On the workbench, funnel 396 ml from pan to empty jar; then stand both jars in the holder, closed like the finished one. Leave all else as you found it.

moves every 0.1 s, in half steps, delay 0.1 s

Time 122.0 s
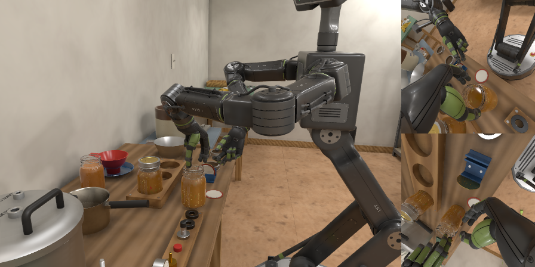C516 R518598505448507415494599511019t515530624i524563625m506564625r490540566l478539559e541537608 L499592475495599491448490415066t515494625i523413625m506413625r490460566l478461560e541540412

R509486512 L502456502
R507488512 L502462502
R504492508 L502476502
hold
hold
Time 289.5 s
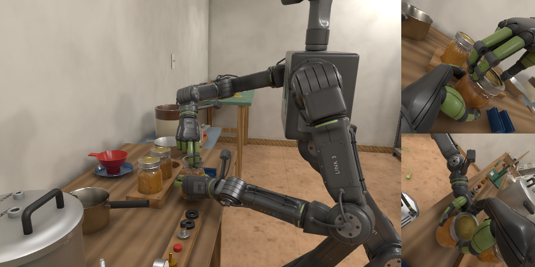C516 R496598491500600500499500400066t515507624i524588625m506588625r490542556l478541551e526550582 L496614490494531595600500506072t514494624i524407625m506407625r490457556l478458551e587600404

R502498502500578500500
R502498502500578502500
R502498502500578502500
R502498502500580500500
R502498500500578500500t504535494r500501499
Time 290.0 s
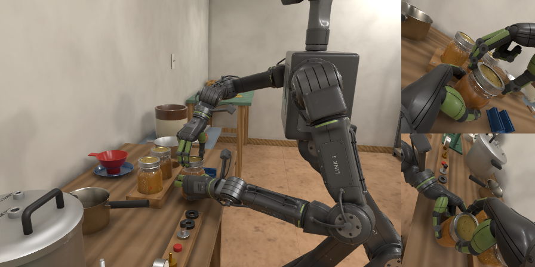C516 R497598491500600500438500421066t515507624i524588625m506588625r490542556l478541551e529551585 L496614490494531595600500506072t514494624i524407626m506407625r490457556l478458551e587600404

R502498500500578500500
R502498500500576500500e481522445
R502498500500562500500
R502498502500544500500t502536493
R504498502500526500500
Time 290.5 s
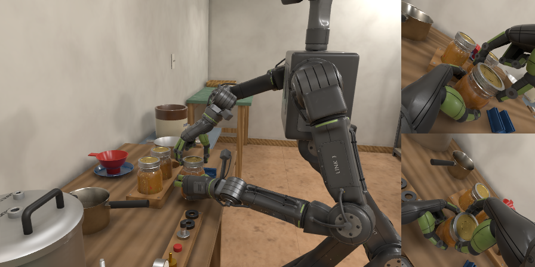C516 R496598491500600499402500482066t516507625i524587625m506587625r490543556l478541551e526559574 L496614489494531595600500506072t514494624i524407626m506407625r490457556l478458551e587600403

hold
hold
Rt502531496i498482499m500483497
Rt501513499i499492500m500493499
Rt500499500i500501500m500501500
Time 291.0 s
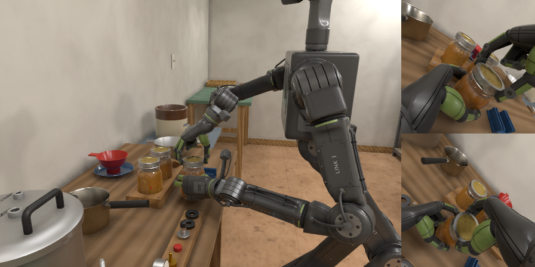C516 R497598491500600499401500490066t516507624i524588625m506588625r490543556l478541551e525560570 L496614489494531595600500506072t514494624i524407626m506407625r490457556l478458551e586600403

Rt500497500i500503500m500503500
Rt500496500i500504500m500504500
Rt500488499i500511500m500511500r500499504l500499503
Rt500491500i499511500
Rt499496500i499503500m500504500r500498506l501498506
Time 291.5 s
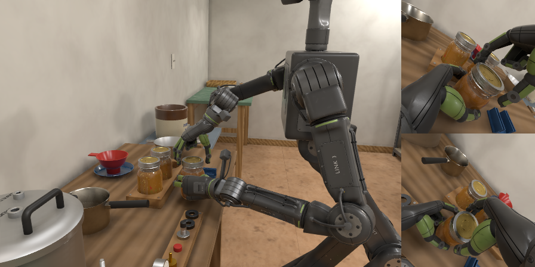C516 R497598491500600499401500489086t516497624i524598625m506597625r490542558l478541552e525560570 L496614489494531595600500506072t514494624i523407626m506407625r490457556l478458551e587600403

Ri499496500m500498500r500499504
Ri500496500r500500504l500500503
Rt500501500m500498500r500500502l500500502
R500498502500482500500r500500502
R500498502500460500500r500500502l501500501
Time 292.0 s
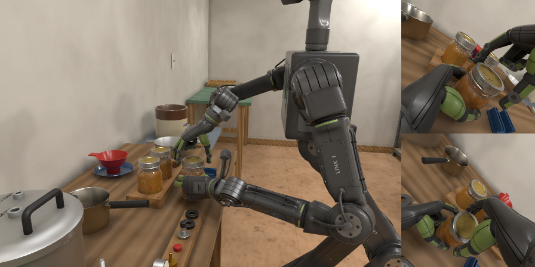C516 R497598491500600500401500488086t515497624i524597625m506597625r490541564l478539558e525560571 L496614489494531595600500506072t514494624i523407626m506407625r490457556l478458551e587600403

R502498504500434500500r500500502l501500501
R502498504500412500500e517462563
R502498502500404500500
R502498502500408500500e506452540
R502498502500412500500
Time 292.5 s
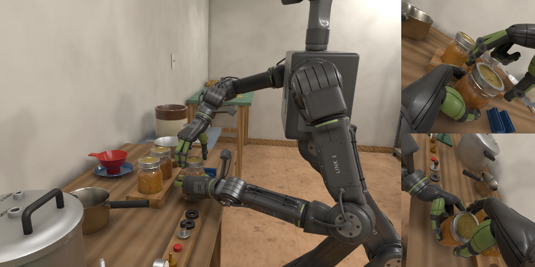C516 R497599491500600501433501425085t515497624i524597625m506597625r490541566l479539559e528553583 L496614490494531595600500506072t514494624i523407626m506407625r490457556l478458551e587600403

R500496502498418500500
R498496500498420500500
R500498500498418500500
R502498500500416500500
R502500500500410500500
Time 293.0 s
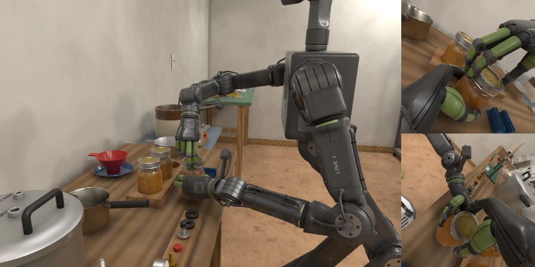C516 R496598491500600500505500400085t515497624i524597625m506597625r490541566l479539559e526546583 L496614490494531595600500506072t514494624i523407626m506407625r490457556l478458551e587600404

R502498500500402500500
R502498500500410500500
R502498498500430500500e475492435
R502498500500456500500
R504498502500480500500
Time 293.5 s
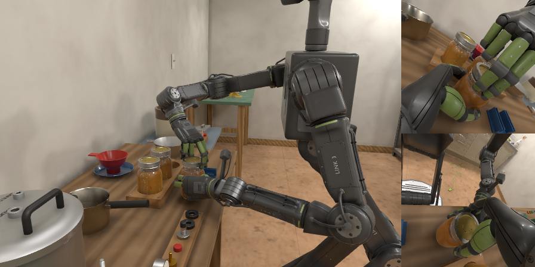C516 R496598491500600500569499428085t515497624i524597625m506597625r490541566l479539559e519548567 L496614490494531595600500506072t514494624i523407626m506407625r490457556l478458551e587600404

hold
hold
hold
Rt500512500i500488500m500488500
hold
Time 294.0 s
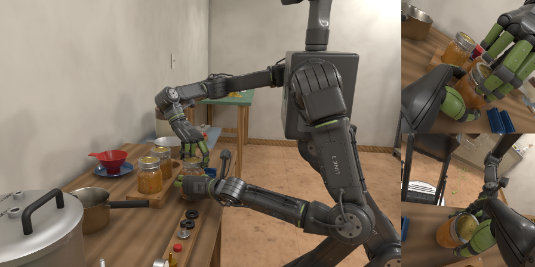C516 R496598491501600500575499434085t515497624i524597625m506597625r490541566l479539559e519548564 L496614489494531595600500506072t514494624i523407626m506407625r490457556l478458551e587600404

Rt500511500i500489500m500488500
Rt500504500i500499500m500498499
Rt501519500i499493501m500492499r500500498l500500498
Rt502533497i499486500m500485498r500500497
Rt502535495i499483499m500482497r500500497l501500497
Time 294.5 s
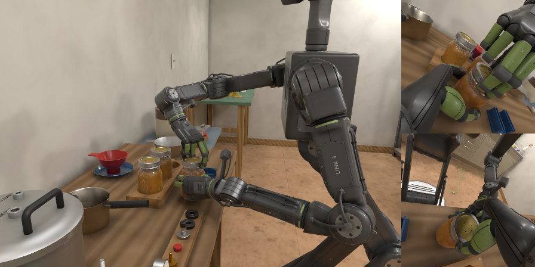C516 R496598491500600500575499434067t515506625i524588626m506589625r490541565l479539558e519548564 L496614489494531595600500506072t514494624i523407626m506407625r490457556l478458551e587600404

Rt502535493i499481498m499480496r500500497
R502498502i498481498r500500497l501501498
Rr500500497l500500498
Rt503535494m500481497r500500497l500500498
hold
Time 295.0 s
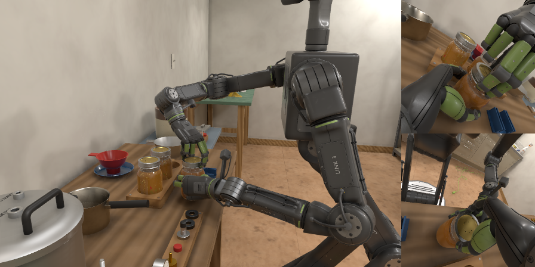C516 R496598491501600500575499434065t515508624i524587625m506588625r490541560l479540555e518548564 L496614489494531595600500506072t514494624i523407626m506407625r490457556l478458551e587600404

R502498502500510502500r500501497l500501498
R502498502500526502500
R500498504500546500500
R500498504500566500500r500501499l500501499e521500557
R502498502500576500500
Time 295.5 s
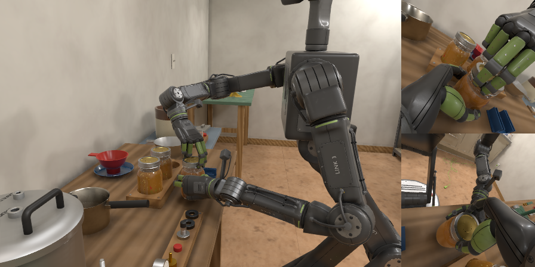C516 R496598491500600500556500417065t515507624i524587625m506588625r490541557l478541552e520548569 L496614490494531595600500506072t514494624i523407626m506407625r490457556l478458551e587600404

R502498502498580502500
R500498502498580502500r499501499l500501499e523482555
R500498502500580500500
R500498502500578500500
R502498502500576502500
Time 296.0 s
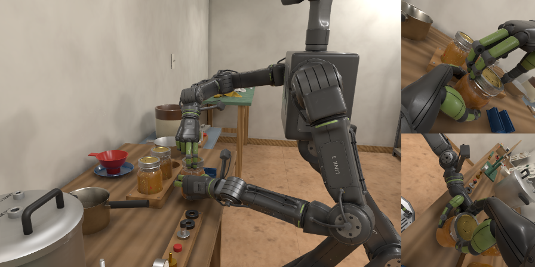C516 R496599491501600500486500401066t515507624i524588625m506588625r490543556l478542551e526545584 L496614490494531595600500506072t515494624i523407626m506407625r490457556l478458551e587600404

R502498502500576502500
R502498502500578500500
R500498502500580500500
R500498500498580500500
R500498500498572500500
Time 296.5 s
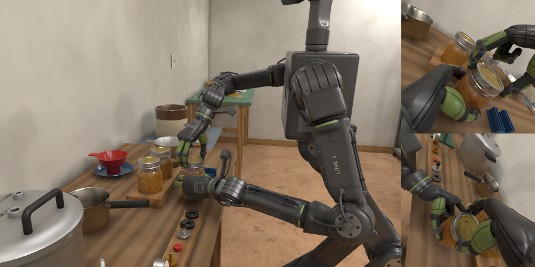C516 R497599491500600500424500435066t515507624i524588625m506588625r489543556l478542551e527547584 L496614490494531595600500506072t515494624i524407626m506407625r490457556l478458551e587600404

R500498502500554500500
R500498502502536500500
R500498504502518500500t509535494
R500498504t513535495
hold
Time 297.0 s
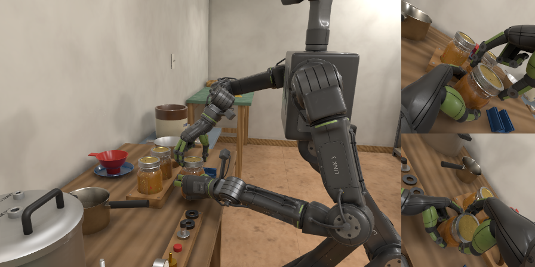C516 R497599490500600500407500464065t508507624i525586625m508589625r489543556l478542551e525553577 L496613490496531595600500505072t514494624i524407626m506407625r490457556l478458551e586600403

Rt515535495i496483499
R500498504500508500500 Lt501476498i499513500m500512499
R500498504500516500500t515536494
R502498502500520498500
R502498502500522498500
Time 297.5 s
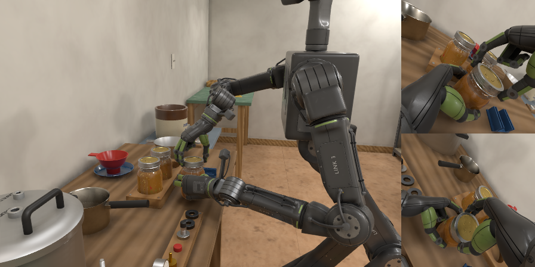C516 R497599491499600499405499469066t510507624i526587625m508588625r489543556l478542551e525553577 L496613490496531595600500504072t513494624i524407625m507407626r490457556l478458551e585600402

R500498504500520500500t516537494i495482499
L502500502500494502500t504476498
Rt517537493m498481496
hold
Rt518537493 Lt505477498
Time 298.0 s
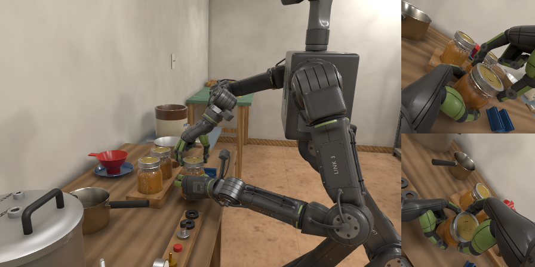C516 R497599491499600499403499476066t511507624i525587626m507588625r489543556l478542551e524554575 L496614490496531595600500504072t513494624i524407625m507406626r490457556l478458551e585600402

Lt503487500i499507501m499507500
Lt500499500i500501500m500501500
Lt500502500i500498500m500498500
Rt507537493i497480498m499484497 Lt500503500i500496500m500496500
R504496496t500537493 Lt500511500i500491500m500491500r500501502l500501501
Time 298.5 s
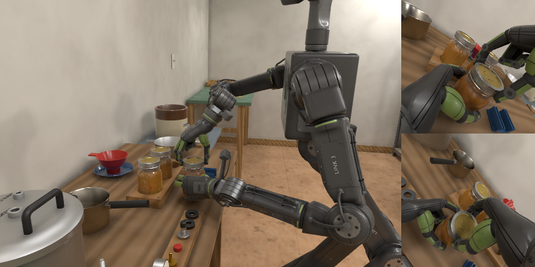C516 R497599492500600500402500478064t527507624i522588625m505585625r489543556l478542551e524554575 L497614490495531595600500505077t513497624i525406625m507405626r490457556l478458551e586600403

Rt495536494m501487498 Lt502514500i499490499m500490500r500502503l500502504
Rt494536494 Lt502511499i499495499m499494499r500502507l501503504
Rt493536494i500480499 Lt502504500r500500504l501501505
Lt501500500r500501503
Rt496535494i500481499m502485497 Lr500500502l500500503
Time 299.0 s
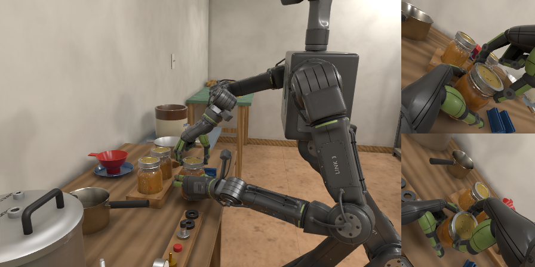C516 R496599491500600500402500479065t522507625i522588626m504586625r489543556l478542551e524555574 L496614490494531595600500506096t515512623i524396625m506395625r490458562l479461556e587600404

hold
Rt497535494i500480499 Lr500500503l500500502
hold
Lr500501503
L503494490r500501503
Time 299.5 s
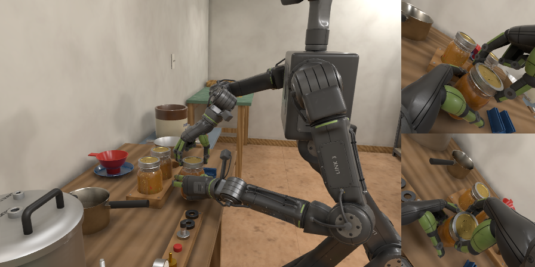C516 R496599491500600499402500479065t517507625i523588626m505587625r489543556l478542551e524555574 L496614490494531595600500506096t515511623i524396625m506395625r490459565l478461559e587600404

L504488470
L505480446r499500500
Rt500535494m501482497 L504468428r500500499
R502488500 L496450422
R502470502500498500500 L480426429r500500499
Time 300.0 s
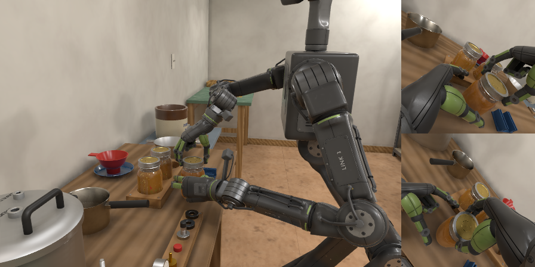C516 R497599491500600499402500479066t515507625i524588626m506587625r489543556l478542551e524555574 L497608477494531595600500506096t515511623i524396625m506395625r490460567l478461559e586594391

R504448504500496500500 L467410434
R508428508500492500500e490456508 L455408434
R523416519500488500500e497450522 L442420427e453444444
R540414536500480500500e510454546 L432442417
R541426556500472500500e530460575 L432472415
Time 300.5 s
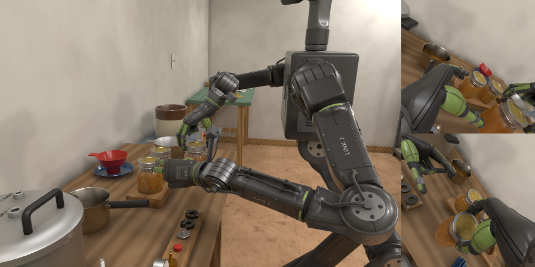C516 R500584493500600500404500471066t515507625i524588626m506587625r489543556l478542551e523547577 L484587457495531595600500506096t515511623i524396625m506395625r490460566l478461559e577579374

R520442579500466500500e553464595 L442504427
R491460595500464500500e573474604 L455524444502498500500
R465480598500466500500e581486596 L470530461
R445494595500468500500e574492574 L483524477
R434508585500472500500
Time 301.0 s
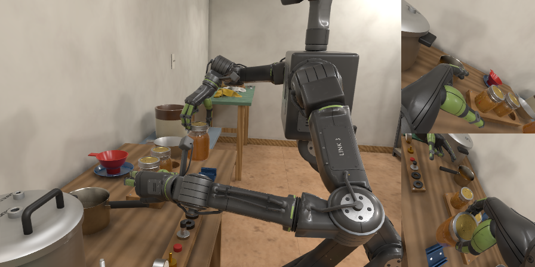C516 R499574516500600500418500443066t515507625i524588626m507587625r489543556l478542551e539539601 L471591441494531595600500506096t515511623i524396625m506395625r490460566l478461559e571580375

R428514578500476502500 L500502498
R425522570500480502500
R427526562500484500500
R435524551500486500500
R446518539500490502500
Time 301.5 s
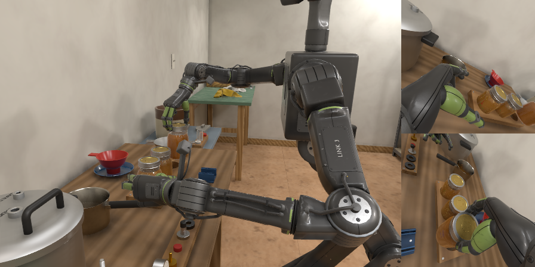C516 R479581535501600499430500428066t514507625i524588626m507587625r489543556l478542551e547542607 L470592440494531595600500506096t515511623i524396625m506395625r490460566l478461559e570581376

R461512528500492502500t503536493i498481498
R479504515
R492496506
hold
hold
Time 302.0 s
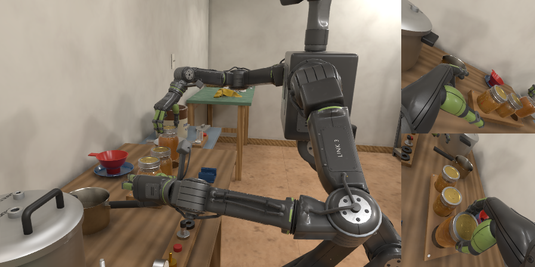C516 R471584540500600499434500425066t515507625i524588626m507587625r489543556l478542551e545544605 L470592440494531595600500506096t515511623i524396625m506395625r490460566l478461559e571581376

hold
hold
hold
L502498500
L502498498
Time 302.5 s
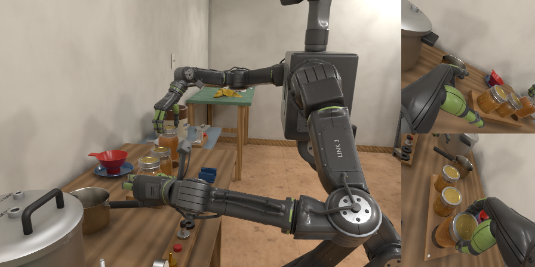C516 R471584540500600499434500425066t515507625i524588626m507587625r489543556l478542551e545544605 L470592440494531595600500506096t515511623i524396625m506395625r490460566l478461559e571581376

hold
hold
R502494502
R502496502t504536494
R504506498502498502500
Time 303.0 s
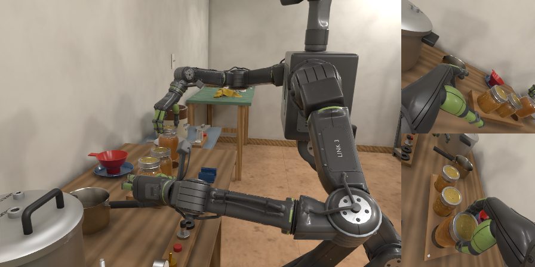C516 R471584540500600499434500425066t515507625i524588626m507587625r489543556l478542551e545544605 L470592440494531595600500506096t515511623i524396625m506395625r490460566l478461559e571582376

R506520496
R506522496
R504516498502500500500e500504498
R502510500e498500498
R502510500e500500500
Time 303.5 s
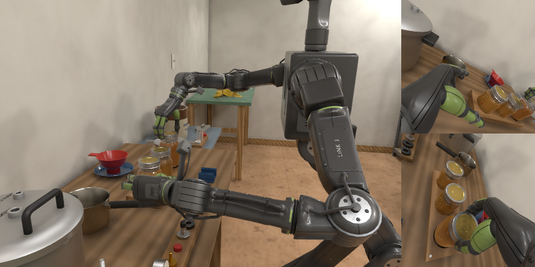C516 R471590540500600501434501425066t517507625i524587626m507587626r489543556l478542551e545546605 L470592440494531595600500506096t515511623i524396625m506395625r490460566l478461559e571581376

R502512500
R502512500t501536494
R504516502
R504516502
R502510500
